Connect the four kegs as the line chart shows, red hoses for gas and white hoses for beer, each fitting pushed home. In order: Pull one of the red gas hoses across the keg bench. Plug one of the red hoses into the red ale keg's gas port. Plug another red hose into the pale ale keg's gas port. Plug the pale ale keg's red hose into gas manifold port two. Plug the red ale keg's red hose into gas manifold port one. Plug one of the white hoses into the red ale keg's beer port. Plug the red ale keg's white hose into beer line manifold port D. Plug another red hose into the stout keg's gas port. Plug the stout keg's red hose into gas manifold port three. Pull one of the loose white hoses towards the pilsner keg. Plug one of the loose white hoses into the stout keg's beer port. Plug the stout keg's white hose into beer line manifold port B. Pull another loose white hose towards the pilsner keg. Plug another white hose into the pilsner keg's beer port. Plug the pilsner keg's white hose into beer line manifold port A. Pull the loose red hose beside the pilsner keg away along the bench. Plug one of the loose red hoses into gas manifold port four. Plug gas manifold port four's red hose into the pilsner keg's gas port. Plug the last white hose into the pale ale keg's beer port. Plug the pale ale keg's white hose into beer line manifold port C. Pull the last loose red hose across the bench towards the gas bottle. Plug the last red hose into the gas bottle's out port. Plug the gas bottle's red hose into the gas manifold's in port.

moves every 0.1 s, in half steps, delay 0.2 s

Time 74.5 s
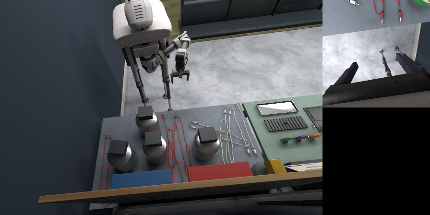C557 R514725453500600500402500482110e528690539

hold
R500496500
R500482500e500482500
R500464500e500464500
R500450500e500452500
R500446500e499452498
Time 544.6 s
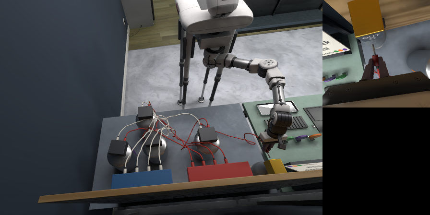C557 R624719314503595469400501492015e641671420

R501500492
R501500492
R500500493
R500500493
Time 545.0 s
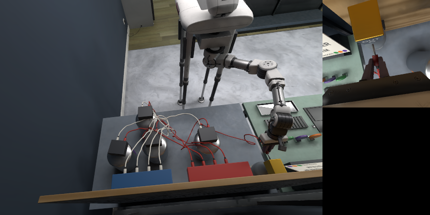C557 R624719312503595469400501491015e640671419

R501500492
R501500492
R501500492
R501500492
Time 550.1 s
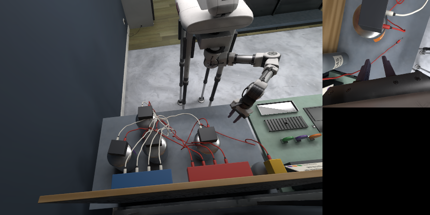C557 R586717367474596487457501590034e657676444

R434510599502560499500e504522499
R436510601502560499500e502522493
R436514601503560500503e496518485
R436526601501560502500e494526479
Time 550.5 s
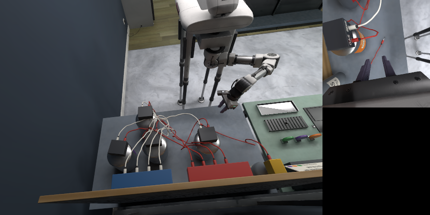C557 R573719387471596499497501600034e658681445

R438542597500560500500e495532474
R445570586500554500500e492542469
R456598571503544500503e494554472
R473618548503528500500e496564481
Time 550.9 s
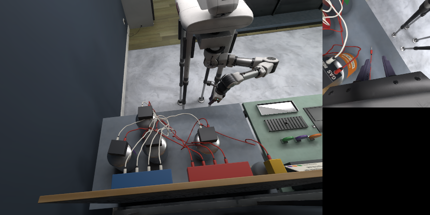C557 R561727406473596510537501593037e657686440

R485628526500516500500
R494632512500508500500e498566501
R497632502500504500500e497560502
R502624486e496552501
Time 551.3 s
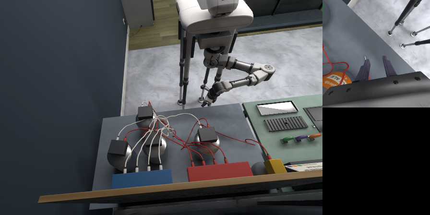C557 R557753413475596515550499586037e656700438

R503608468499502498500e491550492
R507572442e486536481
R507538422e483518470
R510516413e483504468
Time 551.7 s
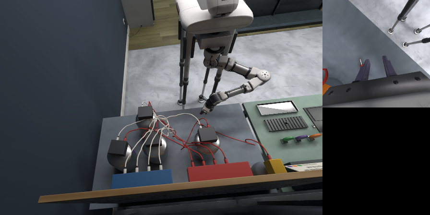C557 R558774407475596516552499586037e654710436

R508510417e479504466
R507506432e485500474
R504504452
R504502472
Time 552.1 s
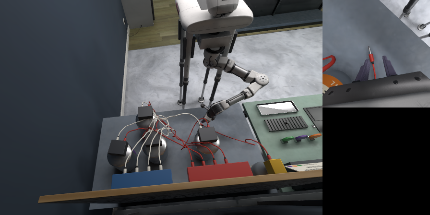C557 R559777391476596516552499586037e650711429

hold
hold
hold
hold
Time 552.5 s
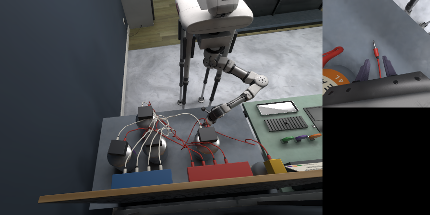C557 R559777388476596515551499586037e649711428

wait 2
R494520505498502501500
R487538510
R486550511500502503500
R487548510
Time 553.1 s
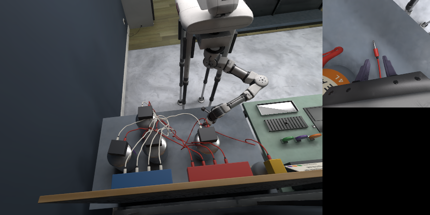C557 R558781389475596515552500585037e648713428

R489542508
R492532506
R495518504
R498506501
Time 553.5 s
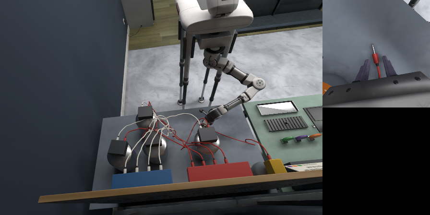C557 R556789390474595515552501585037e647719428

hold
R500502500500500500463
hold
hold
hold
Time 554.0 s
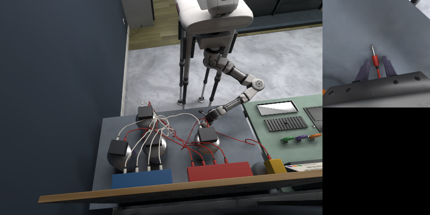C557 R556790390475596515552500585037e647719428

hold
hold
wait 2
R499484508e504482499
R497464522500500500500e511474504
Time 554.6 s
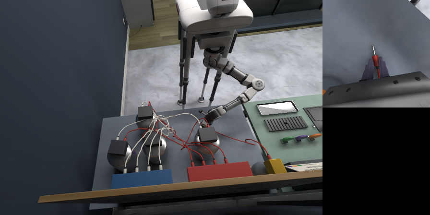C557 R556790390475596515552500585015e647719428

R495456544
R494462559
R493472570
R492474573
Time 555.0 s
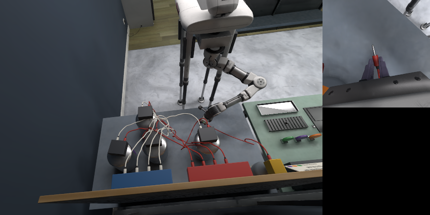C557 R555783398475596515552501585015e650715431

R495460566502492503500
R503436550505480506500
R510404520506464511500e532470556
R517380492505452514500e534462562
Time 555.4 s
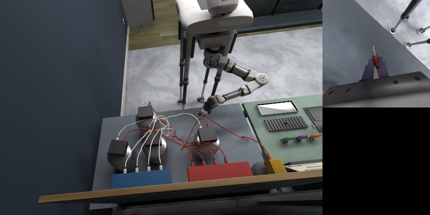C557 R555772412471595514544501590015e654713438

R519366476506444515500e530460560
R521362472505444516500e527462560
R520362470503444518500e521460554
R522364469502444519500e517458552
